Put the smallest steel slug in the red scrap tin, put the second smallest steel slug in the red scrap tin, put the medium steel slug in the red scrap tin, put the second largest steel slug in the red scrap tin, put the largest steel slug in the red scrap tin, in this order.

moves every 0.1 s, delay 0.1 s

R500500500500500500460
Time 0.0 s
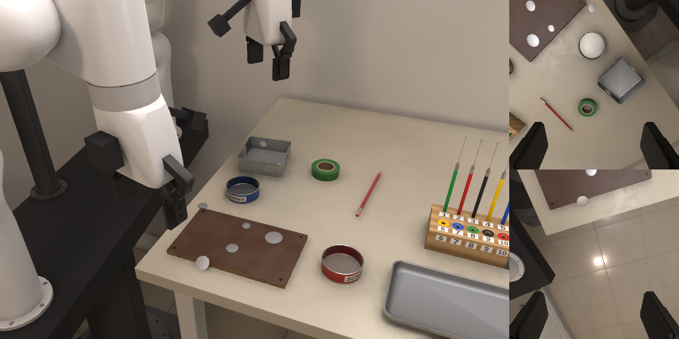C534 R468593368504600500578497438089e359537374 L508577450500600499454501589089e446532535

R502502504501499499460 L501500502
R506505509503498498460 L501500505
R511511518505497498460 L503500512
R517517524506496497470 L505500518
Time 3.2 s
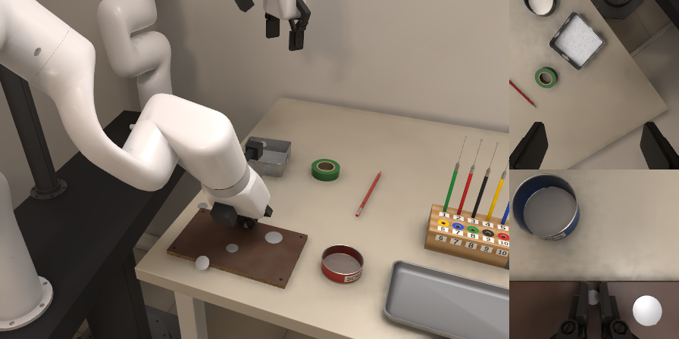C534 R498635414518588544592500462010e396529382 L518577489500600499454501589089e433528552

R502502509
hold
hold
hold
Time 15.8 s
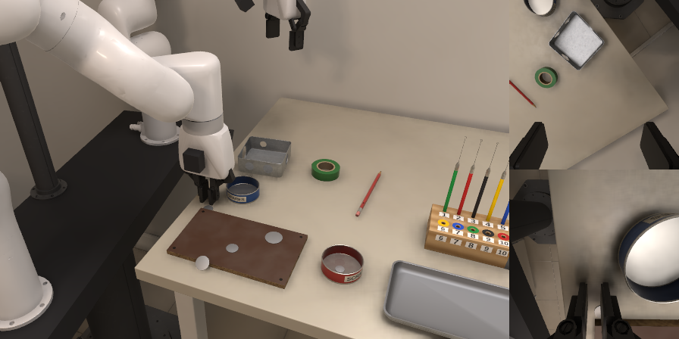C534 R478638436500600502593501463013e396528388 L518577489500600499454501589089e433528552

R498501498
R499499498
R499497498
R500496498
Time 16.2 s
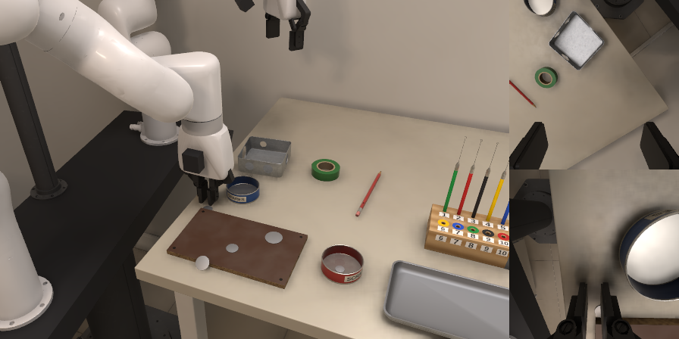C534 R478638436500600502593501463013e396528388 L518577489500600499454501589089e433528552

hold
hold
hold
R499497498
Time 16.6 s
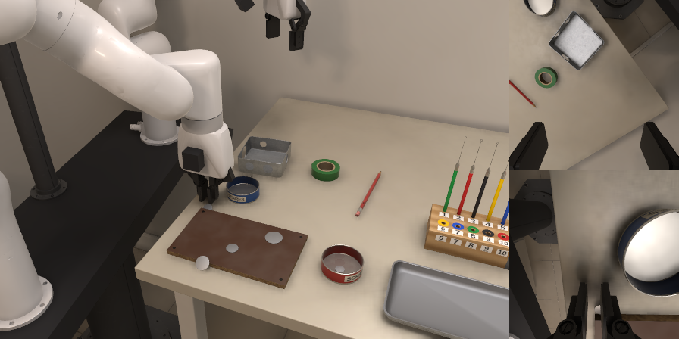C534 R478637436500600502593501462013e396529387 L518577489500600499454501589089e433528552

R498494497
R498493495
R497494494
R497496493
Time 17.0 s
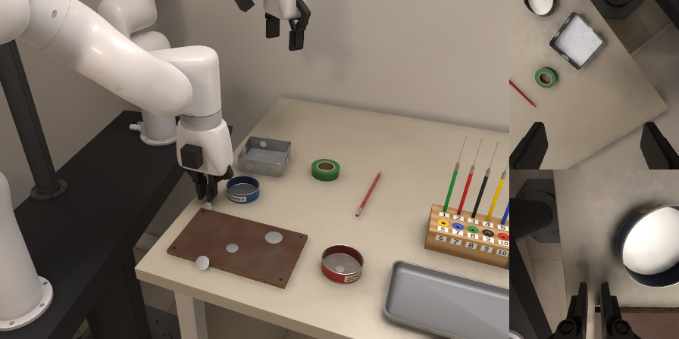C534 R477635435500600502593501462013e395529385 L518577489500600499454501589089e433528552

R496497492
R497499491
R496500491
R496501491
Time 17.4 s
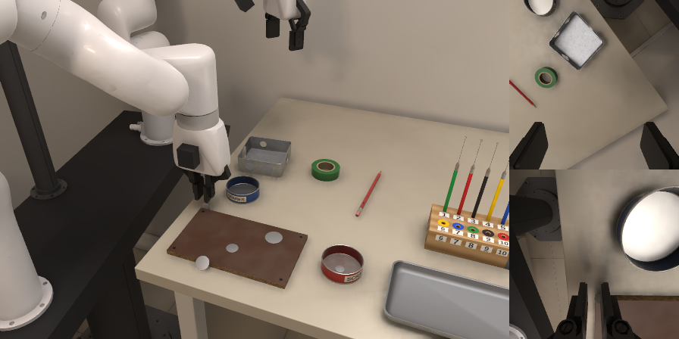C534 R476633432500600502593501462013e393529382 L518577489500600499454501589089e433528552

R495501491
R496502492
R498500495
R498502496
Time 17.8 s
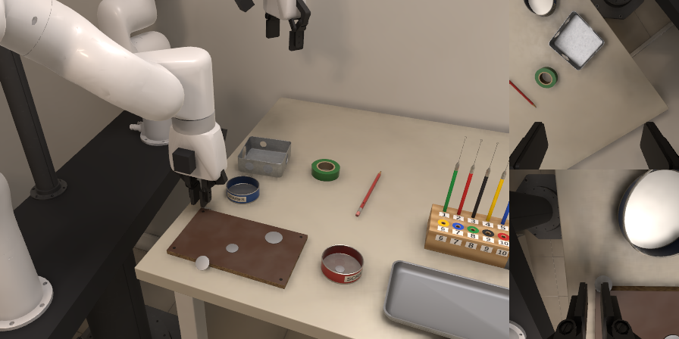C534 R475634429499600502593501462013e391529379 L518577489500600499454501589089e433528552

R498501495
R498502495
R499501495
R499498497e500501494
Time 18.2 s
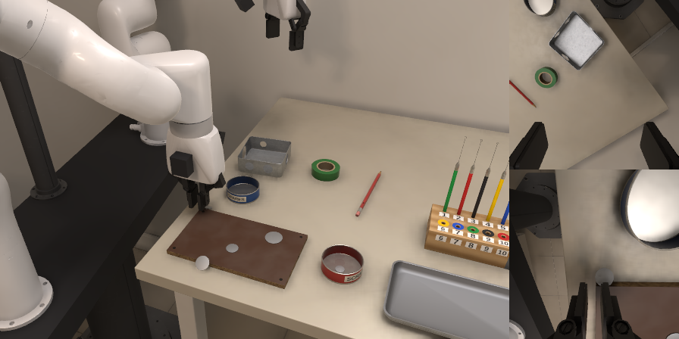C534 R474634427499600502593501462013e390530378 L518577489500600499454501589089e433528552

R500493499500500500519
R502491502
R505491506499500500500
R510493511
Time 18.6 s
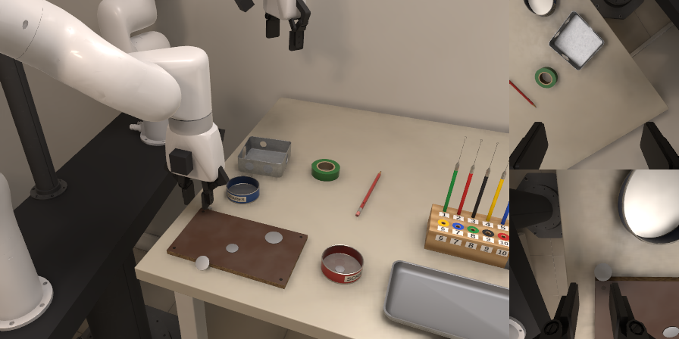C534 R474632427500600502593501462032e389530376 L518577489500600499454501589089e433528552

R513496514499500500500
R512501512499500499500
R507505507
R503505503
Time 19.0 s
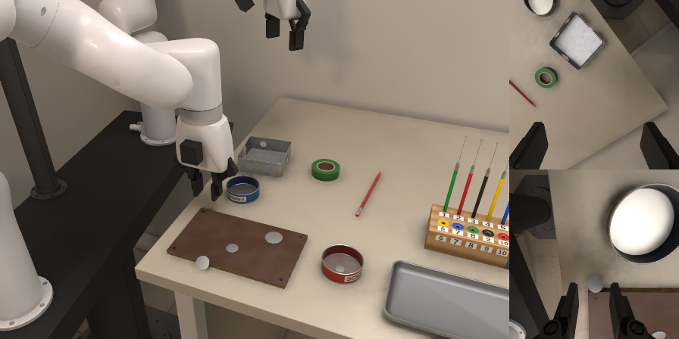C534 R478631431500600500593500462032e393529382 L518577489500600499454501589089e433528552

hold
hold
hold
R499499499508500497500
R499498499516500493500
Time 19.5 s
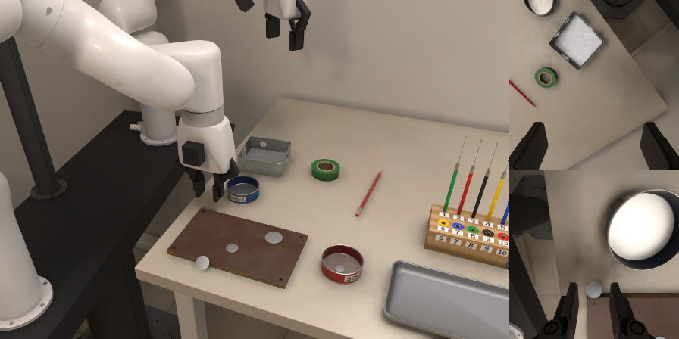C534 R479632432500600500593500462032e394529383 L518577489500600499454501589089e433528552

R500498497524501490500
R499498501527500488500
R499499499527501489500e481520450
R499500499524500490497
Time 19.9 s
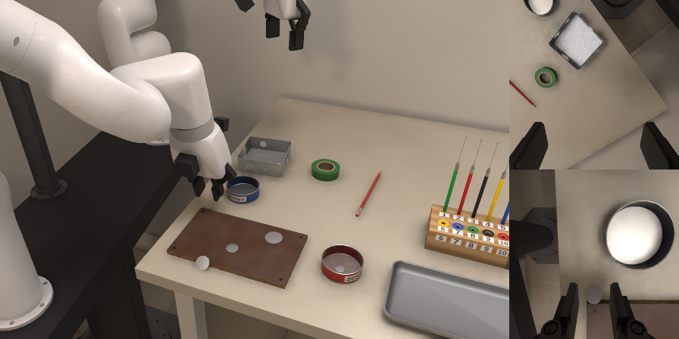C534 R479631432511596526593500462032e387532370 L518577489500600499454501589089e432528552

R499505499515500494500
R499509499
R500511499
R500511499
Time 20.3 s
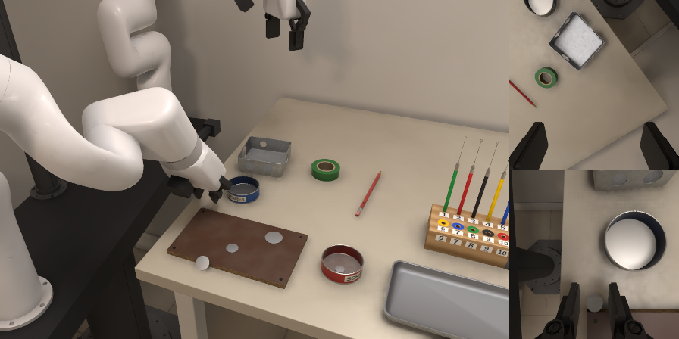C534 R478633431519587546593500462029e384538358 L517577489500600499455501589089e432528552

R499509498
R499506499500500500484
R500503499
hold
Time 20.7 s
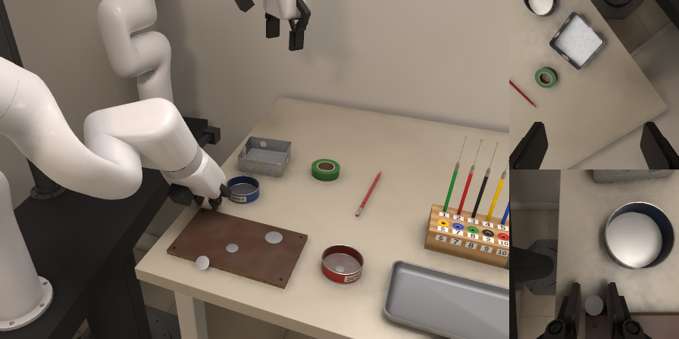C534 R478636430519587546592500462021e386537358 L518577489500600499454501589089e433528552

R500501500
R500500500
R500496501500500500493
R501490502500500500504
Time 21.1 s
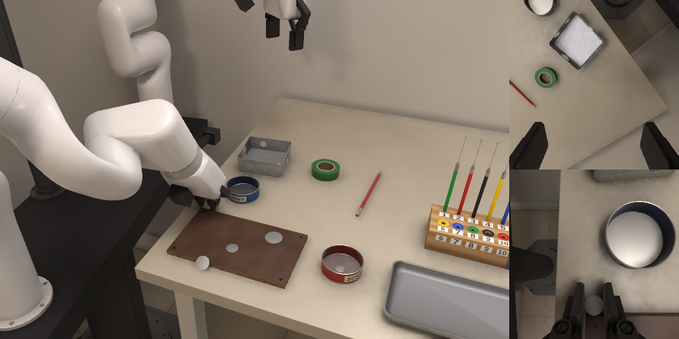C534 R478636430519587546593500462019e387537358 L518577489500600499454501589089e433528552

R502480502
R501475501
R500481500
R500492500499500500500
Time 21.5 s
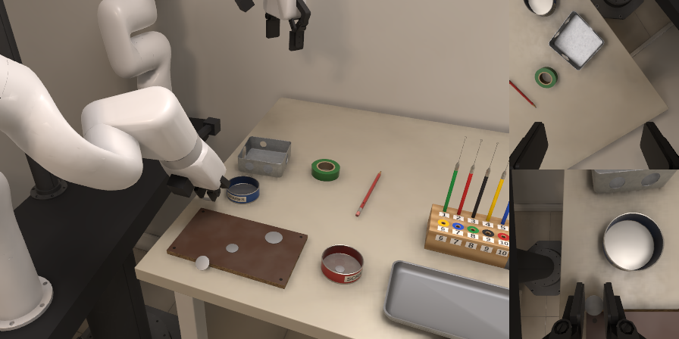C534 R479630431519586546592500462019e383538357 L518577489499600499454501589089e433528552

hold
hold
hold
hold
hold
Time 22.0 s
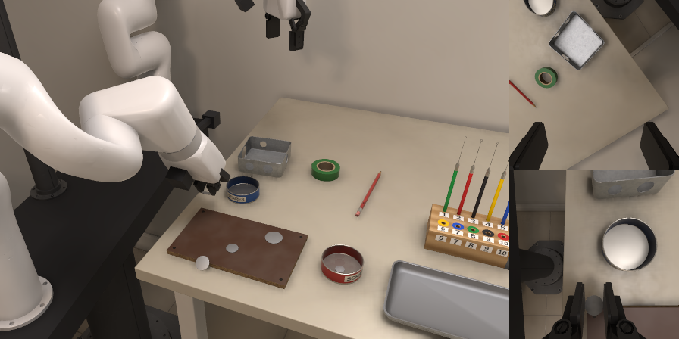C534 R479628431519587546592500462019e381538357 L518577489500600499454501589089e433528552

R507498494500502499500
R516496488499504499500
R528494479499506498500
R535495474498507498500
R543496467498508497500
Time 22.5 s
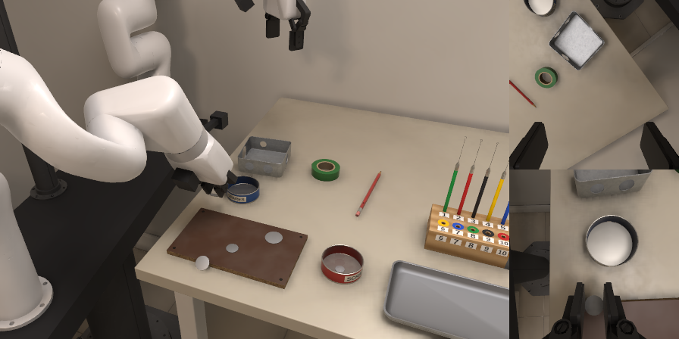C534 R484627427522587544591498458019e383537359 L518577489500600499455501589089e433528552

R550496462498509496500
R553497460497509496500
R553497460497510496500e530494516
R553499461497510496500
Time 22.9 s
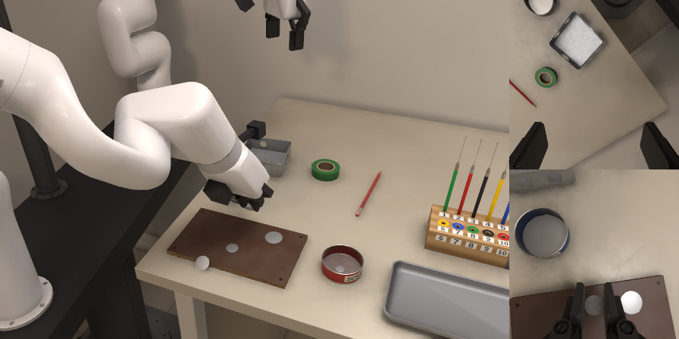C534 R502625413530587539585493448019e391534364 L518577489500600499454501589089e432528552

R553500459497510496500
R550501462497510496500
R546502465497509496500
R540504470497509496500
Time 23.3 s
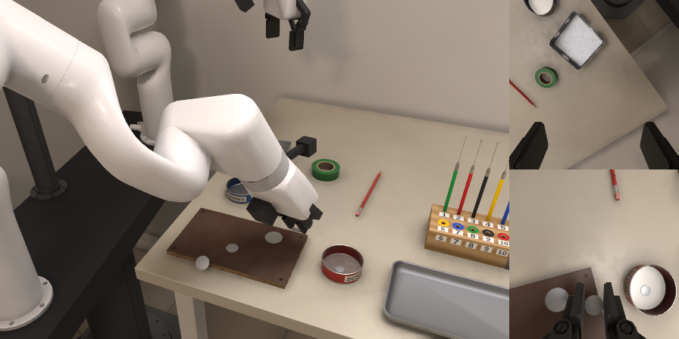C534 R523625399538587532578488438019e404534369 L518577489500600499454501589089e432528552

R533506475497508496500
R523509484498506497500
R515510489499504498500 L500500500
R507508495
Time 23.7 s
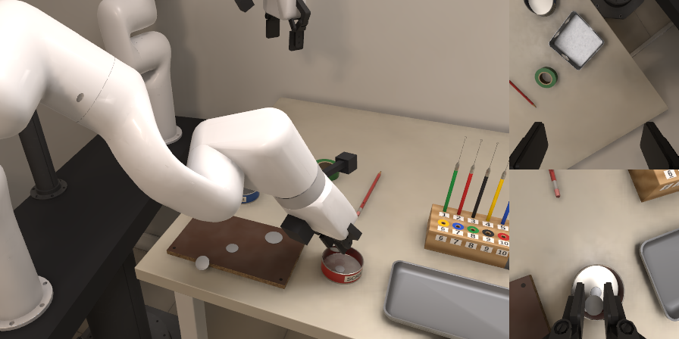C534 R536627389545586525571483431019e414537368 L518577489500600499454501589089e432528552

R503504499
hold
hold
hold
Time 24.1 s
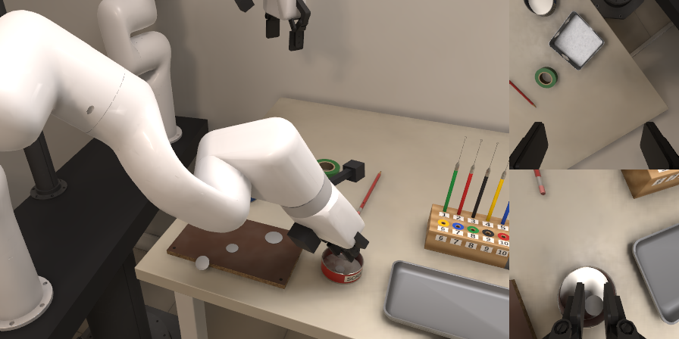C534 R538629387546585524569482430019e416538367 L518577489500600499454501589089e432528552

hold
R500507501
R500513501
R499517500
R500512499500500500510
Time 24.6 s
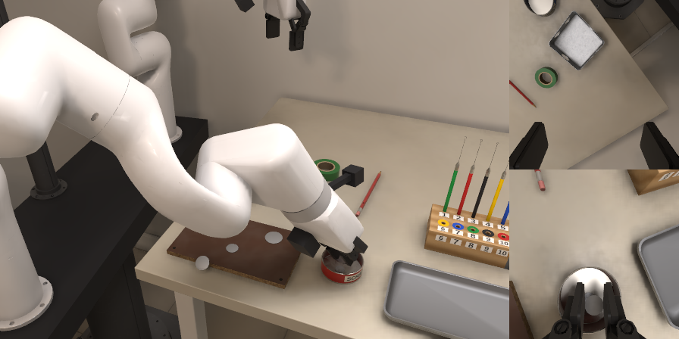C534 R538632388546586524569482430019e417539366 L518577489500600499454501589089e433528552

R500507500500500500505
hold
hold
hold
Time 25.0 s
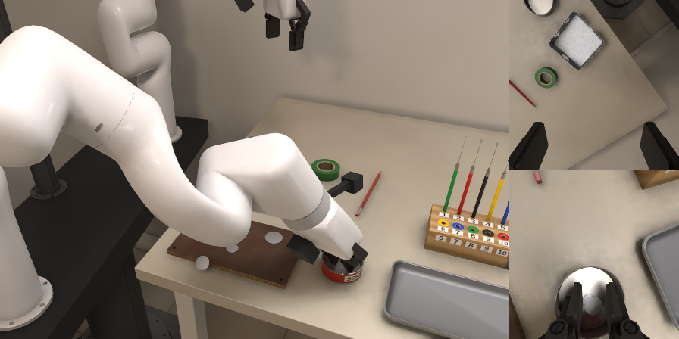C534 R538635387546585524569482430024e418540365 L518577489500600499454501589089e433528552

hold
R498492500
R495483501500498501505
R487473503500496502500
R476472506501494503500
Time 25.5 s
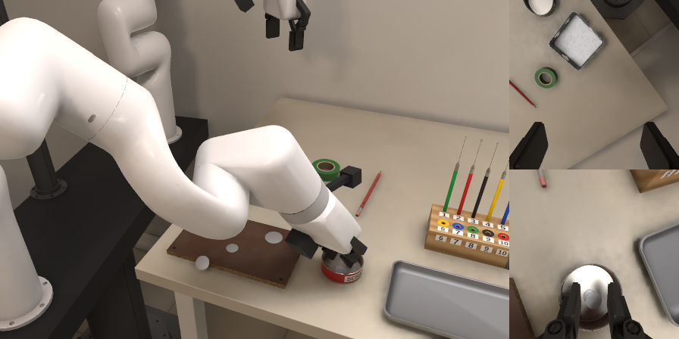C534 R537631388545586525570483431029e416539366 L517577489500600499455501589089e433528552

R460477509502492504500
R447486512503490504500
R440497513503488505500
R438504514503488506500
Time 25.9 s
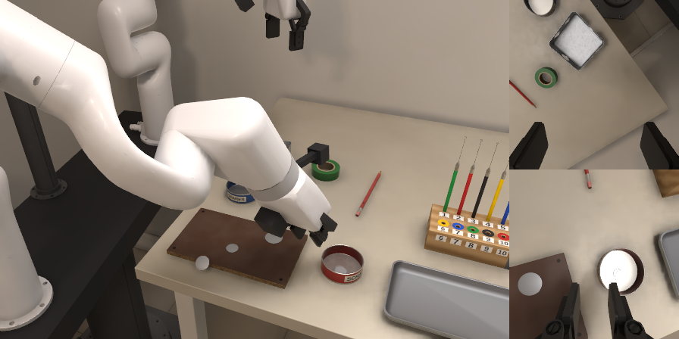C534 R521623391539587530578487438029e403534369 L518577489499600499454501589089e433528552

R442509513503488506500
R448511512503488506500
R457512509503488505500
R465513508502489505500
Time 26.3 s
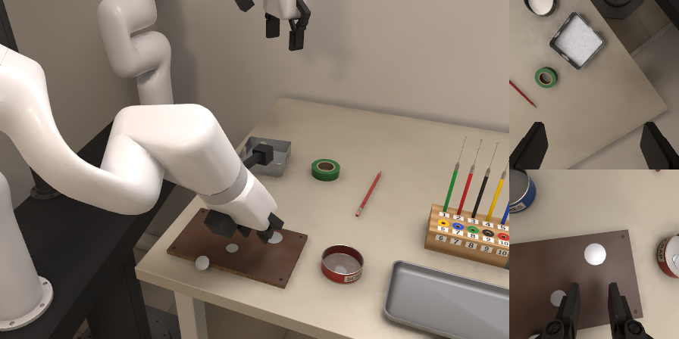C534 R500626395528588538587494451029e387535363 L518577489499600499454501589089e433528552

R475512506502490505500
R484510504502492504500
R492506501
R496503501
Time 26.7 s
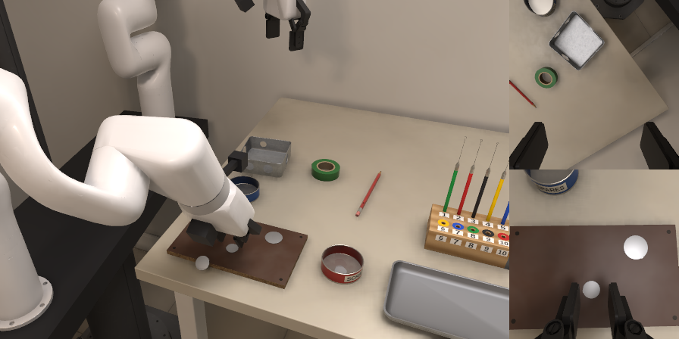C534 R491630397519588543592499461029e383537359 L518577489500600499454501589089e433528552

hold
hold
hold
R501505500500500500485
R501510499
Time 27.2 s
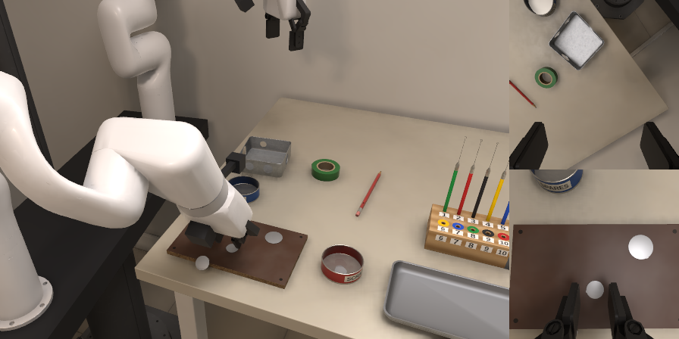C534 R491631397518588543592500462029e382537358 L518577489500600499454501589089e433528552

R500511499
R500507499500500500500
R500505500
R501504501
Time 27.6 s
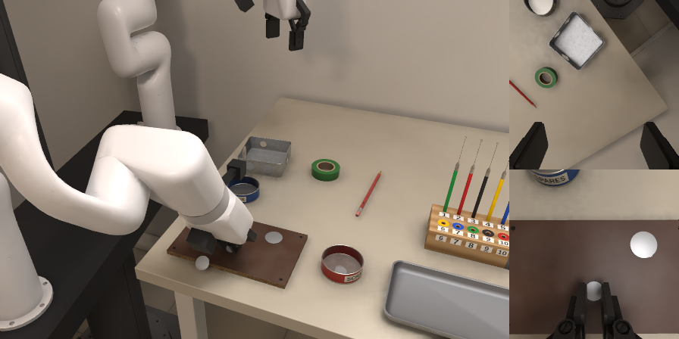C534 R491634397518588543592500462014e384537359 L517577489500600499454501589089e432528552

R502503505
R504502510
R505502514
R506502515
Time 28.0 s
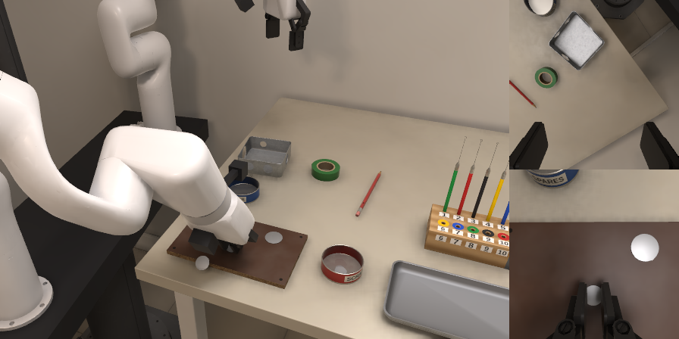C534 R492635398518588543592500462014e386537359 L518577489500600499454501589089e433528552

R506502517
R506502517
R506502517
R507502517
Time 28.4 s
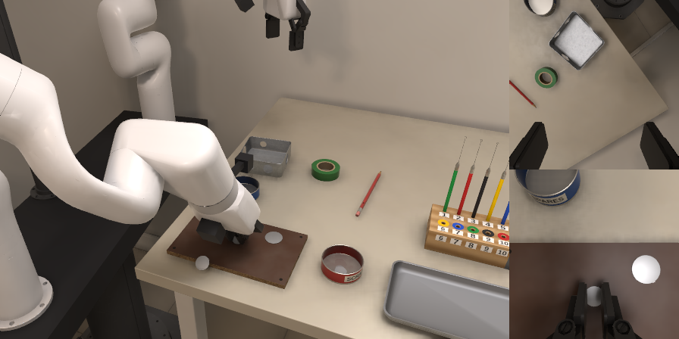C534 R494635404518588543592500462014e390536361 L517577489500600499454501589089e433528552

R506502517
R507502517500500500500
R507502516
R506502517
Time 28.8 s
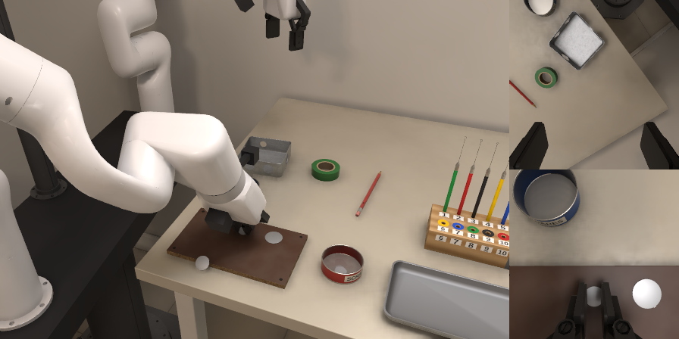C534 R497635410518588543592500462014e394535363 L517577489500600499454501589089e433528552

R505502515
R504502514
R504502511
R503501507500500500515
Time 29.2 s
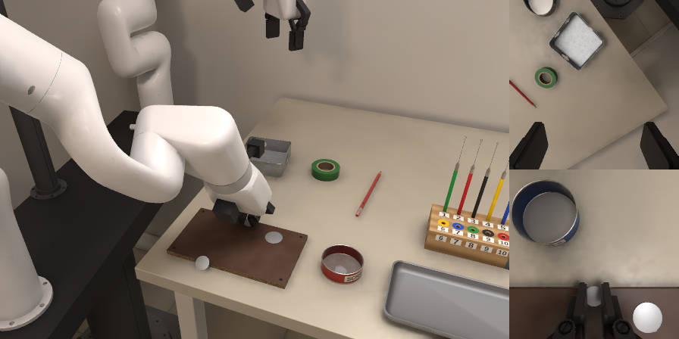C534 R499635416518589543593500462014e398534366 L518577489500600499454501589089e433528552

hold
hold
hold
R501501501
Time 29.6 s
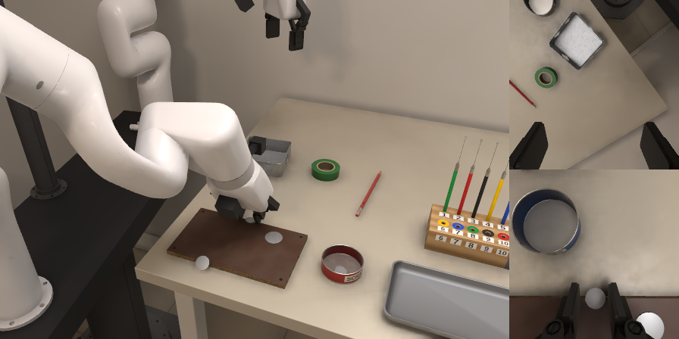C534 R499635418517589543593500462029e399534367 L518577489500600499454501589089e433528552

R502500504
R504500508
R503502509
R503504505
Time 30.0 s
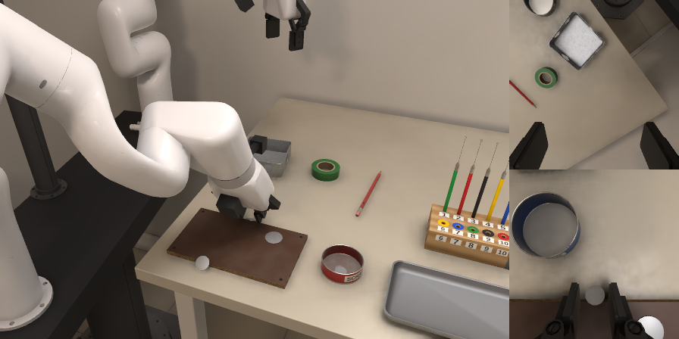C534 R500635419517589543593500462029e400533368 L518577489500600499454501589089e433528552

R502505500
R501504498
hold
hold
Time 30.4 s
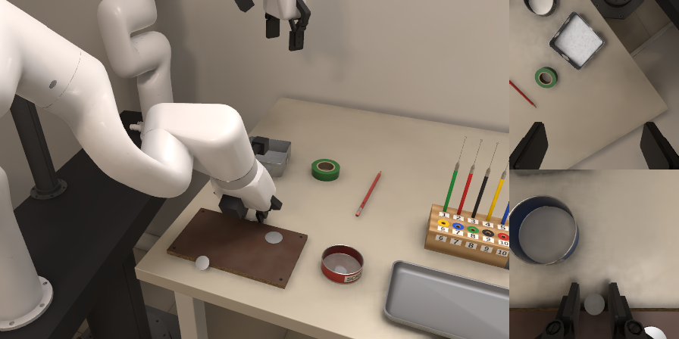C534 R501637420517589543593500462029e402533369 L518577489500600499454501589089e433528552

hold
R500500500500500500485
hold
hold
hold
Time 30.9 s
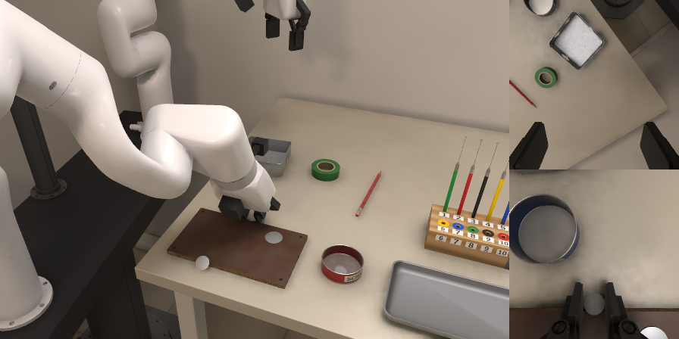C534 R500637420518589543593500462021e402534369 L518577489500600499454501589089e433528552

R500498500
R500493501
R501485502
R501476503500500500504
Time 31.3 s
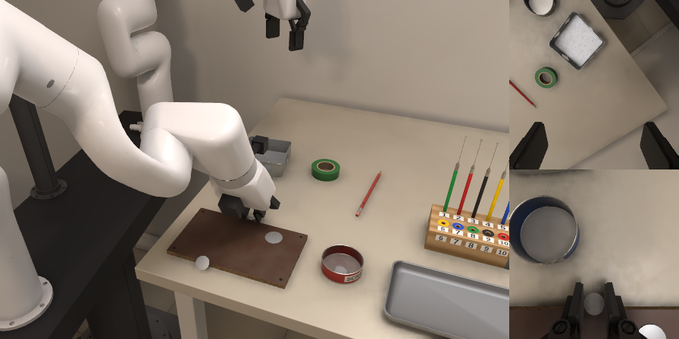C534 R500635420518589543593500462021e401533369 L518577489500600499454501589089e433528552

R501477502
R500486501
hold
hold
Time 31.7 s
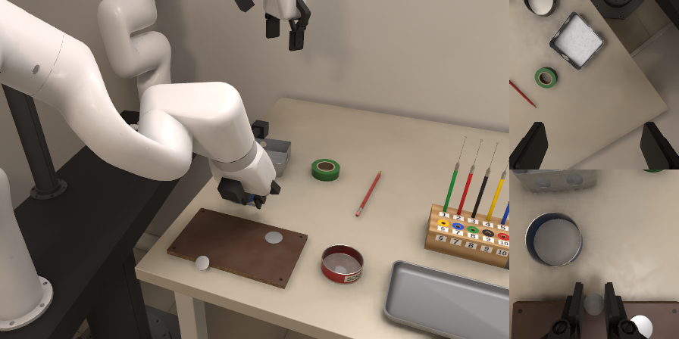C534 R501628421518589543592500462021e398533368 L518577489499600499454501589089e433528552

hold
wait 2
R506496494500503499500
R514491487499506497500
R526490477499509496500
